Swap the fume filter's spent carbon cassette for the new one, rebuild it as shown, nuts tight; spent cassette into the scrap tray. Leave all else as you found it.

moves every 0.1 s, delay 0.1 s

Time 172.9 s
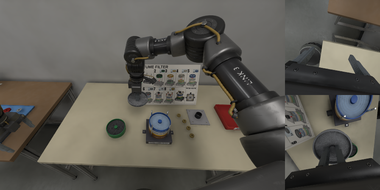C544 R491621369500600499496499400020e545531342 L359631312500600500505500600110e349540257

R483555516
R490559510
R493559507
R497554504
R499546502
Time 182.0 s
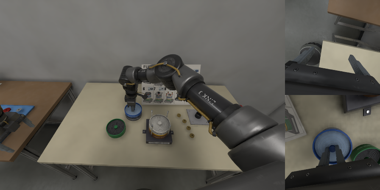C544 R483655375500600500496500400019e526558339 L359630312500600500505500600110e349540256

R501505499
hold
hold
R500500500
hold
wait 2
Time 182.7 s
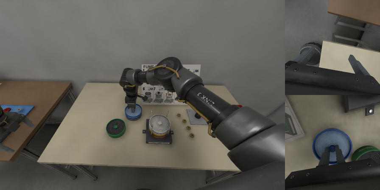C544 R483658375500600500496500400019e526560339 L359630312500600500505500600110e348540257

R500503501
R500507501
R500510501
R500509500500500500517
R500506500
hold
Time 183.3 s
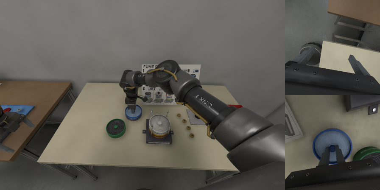C544 R483661376500600500496500400019e525563338 L359630312500600500505500600110e349540256

hold
hold
hold
R501490500
R501478500
R502461499
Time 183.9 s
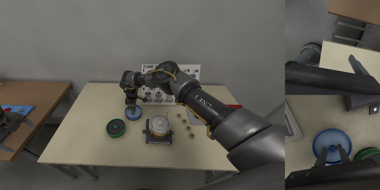C544 R483661375500600500496500400036e525562338 L359630312500600500505500600110e349540256

R503450497
R507442494
R512441488500500500500
R521445481
R529452474
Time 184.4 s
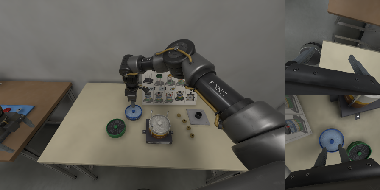C544 R486637373500600501496501400036e534544341 L359630312500600500505500600110e349540257

R538466468
R543478462
R547490459
R548496458
R548501457
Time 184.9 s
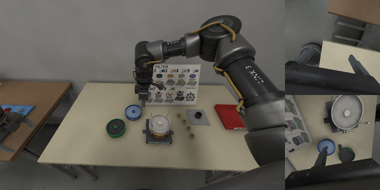C544 R503622358500600501496501400036e559530343 L359630312500600500505500600110e348540257

R547505458
R537515466
R526525476e521515501
R513528488e507516503
R505524496
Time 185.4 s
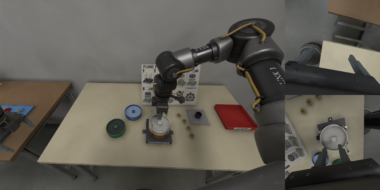C544 R522627341499600501496501400036e578533342 L358630313500600500505500600110e348540257

R500517499
R500511499
R501507499
R501504500
hold
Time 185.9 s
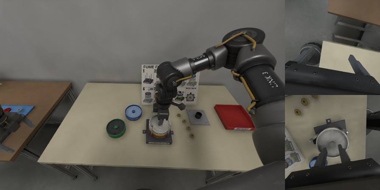C544 R524635340500600500496500400036e578538343 L359631312500600500505500600110e349540257

R500501500
hold
hold
hold
R500507500
R500515500
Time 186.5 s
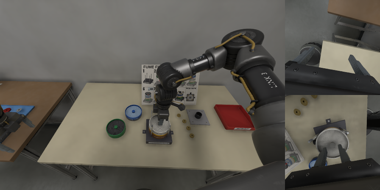C544 R524636340500600500496500400036e578539343 L359631312500600500505500600110e348540257

R500519500
R500517500
R500511500
hold
hold
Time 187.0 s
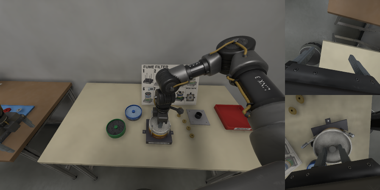C544 R524643339500600500496500400036e577544344 L359631312500600500505500600110e348540256

R500499500500500500476
R500500500
R500500500
hold
hold
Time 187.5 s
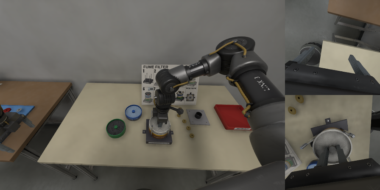C544 R524643340500600500496500400021e577545344 L359631312500600500505500600110e348540257

hold
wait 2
R500488500
R500475500
R500457500
R500448499e506460491
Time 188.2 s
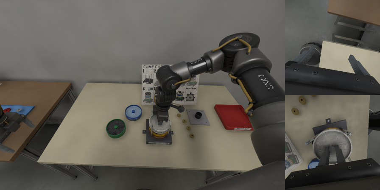C544 R524637339500600500496500400020e577542343 L359631312500600500505500600110e348540256

R500447499e506459489
R499455501e504466490
R491467508
R481477517
R469489527
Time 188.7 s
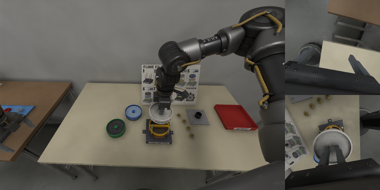C544 R521615341500600500496500400020e579525340 L358630313500600500505500600110e348540257

R460495535
R454499540
R454500541
R454503541
R455508541
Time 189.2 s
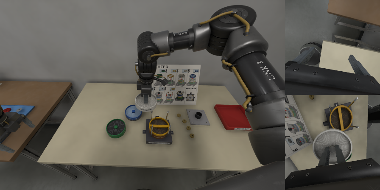C544 R502613359500600499496499400020e560525341 L359631312500600500505500600110e349540256

R460523536
R467537530
R476551522
R484557515
R492556509
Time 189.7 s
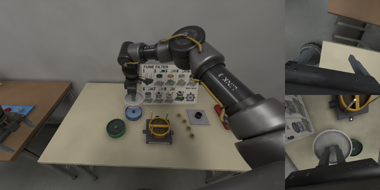C544 R485629373500600499496499400020e535537340 L359631312500600500505500600110e349540256

R497549504
R499537502
R500527500
R500517501
R500512500
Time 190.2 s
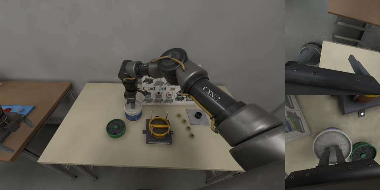C544 R484648375500600500496500400020e528553340 L359631312500600500505500600110e349540256

R500507500
R501504499
R501502499
hold
R500500500
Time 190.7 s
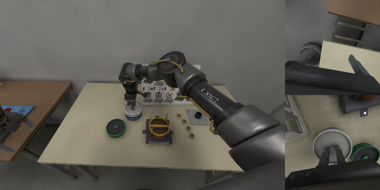C544 R484651375500600500496500400020e528555340 L359631312500600500505500600110e348540257

hold
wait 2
R501503500
R501507500
R500510500
R500510500500500500516
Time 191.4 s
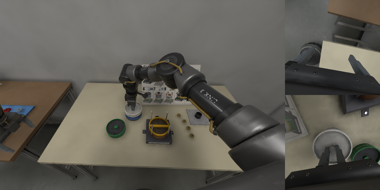C544 R484653375500600500496500400020e527556340 L359631312500600500505500600110e348540257

R500506500
hold
R500500500
hold
hold
R500490500
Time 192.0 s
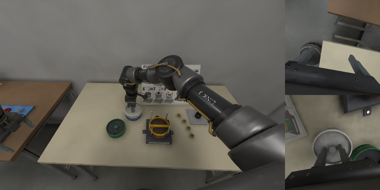C544 R484655375500600500496500400036e526558339 L359631312500600500505500600110e348540257

R500478499500500500494
R502461498
R506450495
R513443490
R521445482500500500500
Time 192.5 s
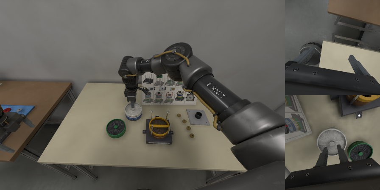C544 R485640374500600500496500400030e531549341 L359631312500600500505500600110e349540257

R531454473e548459505
R539467466e553466503
R545482461e556478502
R547491458
R548497457
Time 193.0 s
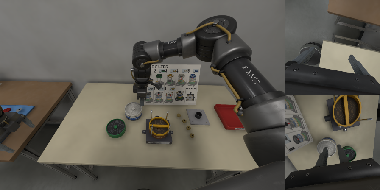C544 R501622360500600501496501400030e553531343 L359630312500600500505500600110e348540257

R548501458
R546509459
R541519463
R526533476
R511541490
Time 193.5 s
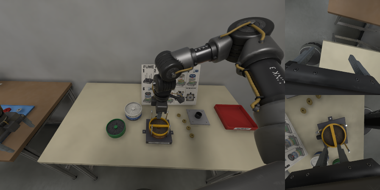C544 R522626341500600501496501400030e576531342 L358630312500600500505500600110e348540257

R502538499
R499528501
R500517500
R501511499
R501506499
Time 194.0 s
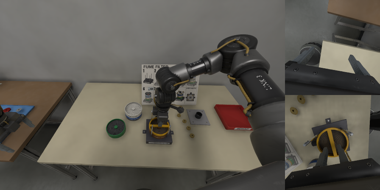C544 R524641340500600500496500400030e577543344 L359630312500600500505500600110e349540256

R500505499e497500500
Re497498500
hold
R500499500
hold
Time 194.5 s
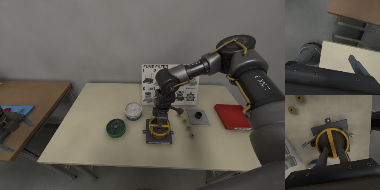C544 R524642339500600500496500400030e577543344 L359630312500600500505500600110e349540256

hold
hold
hold
R500507500
R501515500
R501519499
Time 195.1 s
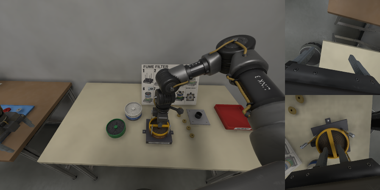C544 R524643340500600500496500400030e577544344 L359630312500600500505500600110e349540256

R501517500
R500511500
hold
hold
R501500500500500500477
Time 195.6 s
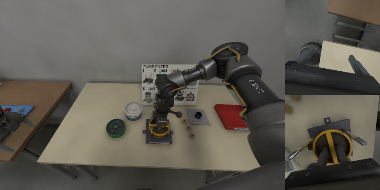C544 R524650339500600500496500400030e576549345 L359630312500600500505500600110e348540256

R501500500
hold
hold
hold
hold
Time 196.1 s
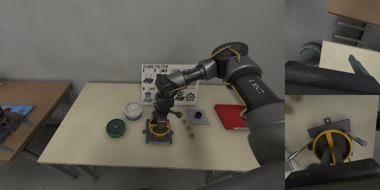C544 R524650340500600500496500400013e576549345 L359630312500600500505500600110e348540256

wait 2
R500492500
R500482500
R500468500
R500459499
R500453499
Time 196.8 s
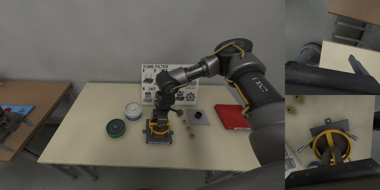C544 R524644339500600500496500400013e577545344 L359630312500600500505500600110e348540256

R500453500
R500459500e503466492
R498466501e502472493
R492474507
R483480515
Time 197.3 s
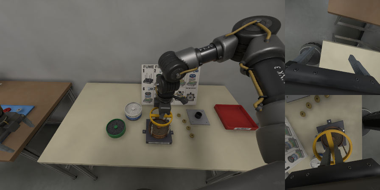C544 R524623340500600500496500400013e579529341 L359630312500600500505500600110e348540257

R471488526
R462495534
R457499538
R456500539
R456501539
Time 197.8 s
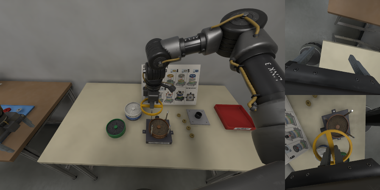C544 R510617352500600499496499400013e566527342 L359630312500600500505500600110e348540256

R457503538
R459514536
R463527533
R471541526
R480549518
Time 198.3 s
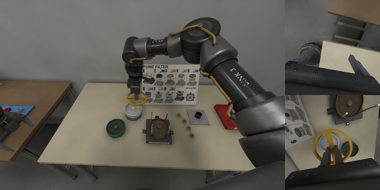C544 R489622370500600499496499400013e540533341 L359630312500600500505500600110e349540257

R490549510
R496543505
R499532503
R499523501
R500514500
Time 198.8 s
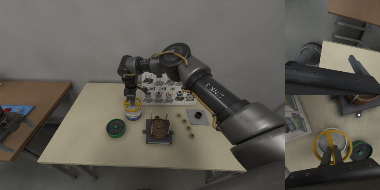C544 R483643375500600500496500400013e529549340 L358630312500600500505500600110e348540256

R501510500
R501506500
R501504500
hold
hold
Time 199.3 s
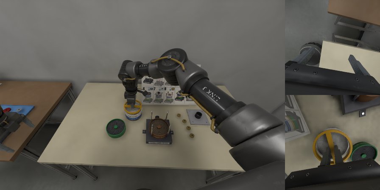C544 R483648375500600500496500400013e528553340 L359630312500600500505500600110e348540256

hold
R500504500
R501508500
R501510499
R501509500500500500517
R500506500
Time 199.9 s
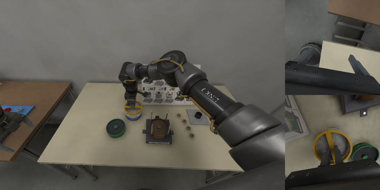C544 R484650375500600500496500400013e528555340 L359630312500600500505500600110e348540257

hold
hold
hold
hold
R501490500
R501477499500502500506
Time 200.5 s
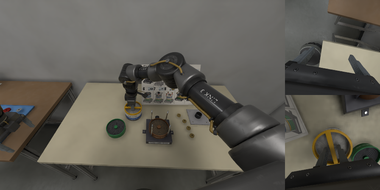C544 R484652375500600500496500400030e527556339 L359630312500600500505500600110e349540256

R503460498500514500500
R506450494500527500500
R515446487500536500500e533465507
R525450478500539500500e542460506
R536461470500541500500e552462505
